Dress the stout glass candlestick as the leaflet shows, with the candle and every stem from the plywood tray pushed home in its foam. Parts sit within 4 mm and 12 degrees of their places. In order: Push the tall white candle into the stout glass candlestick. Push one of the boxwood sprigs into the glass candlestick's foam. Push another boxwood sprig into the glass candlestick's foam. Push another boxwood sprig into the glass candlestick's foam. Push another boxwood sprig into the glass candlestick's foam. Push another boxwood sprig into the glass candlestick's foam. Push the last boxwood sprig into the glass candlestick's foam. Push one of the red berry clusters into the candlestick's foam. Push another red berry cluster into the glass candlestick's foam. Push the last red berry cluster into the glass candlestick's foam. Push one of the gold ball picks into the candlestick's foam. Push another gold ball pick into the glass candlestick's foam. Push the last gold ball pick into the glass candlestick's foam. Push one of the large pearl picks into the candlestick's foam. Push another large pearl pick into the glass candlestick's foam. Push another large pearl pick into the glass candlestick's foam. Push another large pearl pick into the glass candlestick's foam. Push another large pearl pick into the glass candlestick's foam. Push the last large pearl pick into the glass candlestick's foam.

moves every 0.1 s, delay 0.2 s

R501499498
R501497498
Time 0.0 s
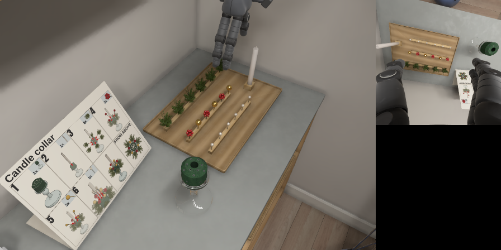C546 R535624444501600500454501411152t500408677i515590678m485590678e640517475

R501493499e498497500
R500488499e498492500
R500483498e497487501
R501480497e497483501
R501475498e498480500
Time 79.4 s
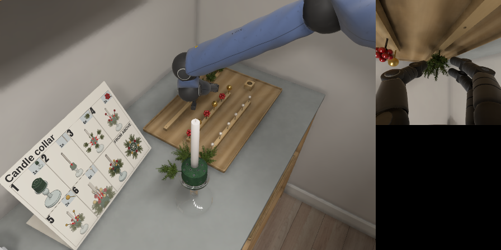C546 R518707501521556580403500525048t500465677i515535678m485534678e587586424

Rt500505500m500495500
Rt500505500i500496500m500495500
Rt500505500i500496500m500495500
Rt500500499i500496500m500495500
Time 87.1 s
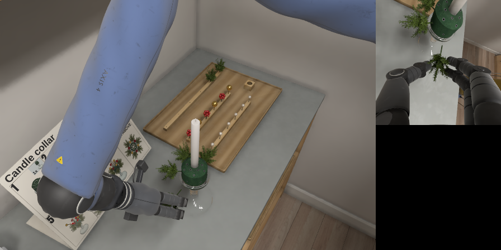C546 R489684351550580533583466456032t500473677i515528678m485525678e499530366

hold
R502499500
R503499503
R505499506500499499500
R507499508
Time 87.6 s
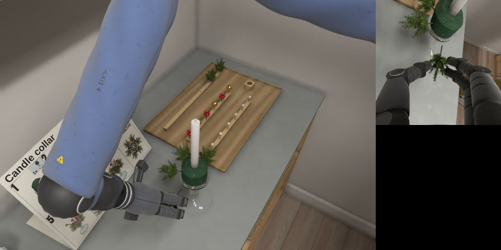C546 R489684351550580533583466456032t500473677i515528678m485525678e500530366

R507499508
R506499508501500500500
R506499507
R506498506e501498501
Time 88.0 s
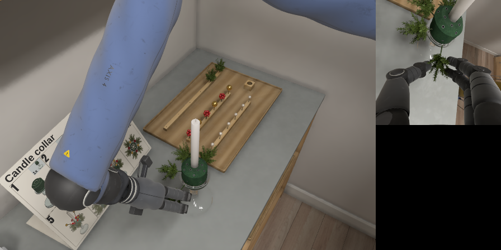C546 R491684355550580533583466456032t500473677i515528678m485525678e501530369

R505498506e502499503
R505498506e503501505
R505499505e503501505
R504499504
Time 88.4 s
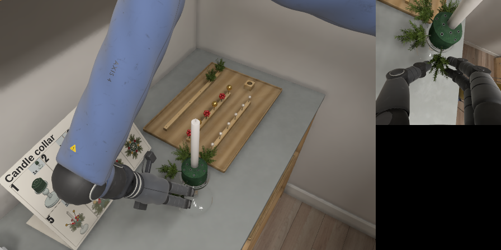C546 R494684358550580534583466456032t500473677i515528677m485525678e502529370

R503499502
hold
hold
Ri500498500m500498499
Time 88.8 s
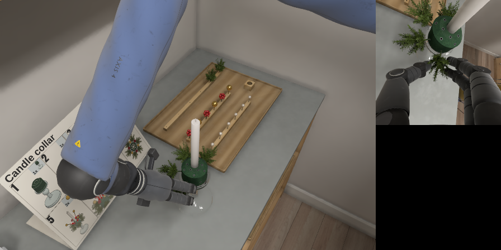C546 R495684360550580534583466456031t500473677i515528677m485525678e503528372

R501498499t500501500i500499500m500499500
Rt500499500i500501500m500501500
R500498498t500498500i500502500m500502500
Rt500496500i500504500m500504500
Rt500496500i500505500m500505500
Rt500487500i500512500m500513500
R499497498t500483499i500517500m500518500
R495490495t500486499i500513500
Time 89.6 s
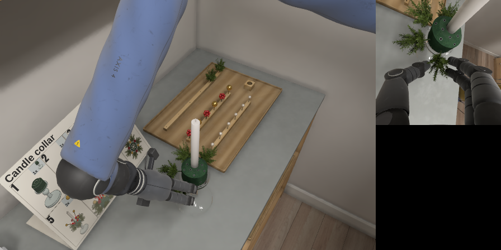C546 R495684360550580534583466456039t500469677i515531678m485528678e503528372

R490482491t500492500
R486477489500500501500
R484474490501501502500
R480473496501503503500
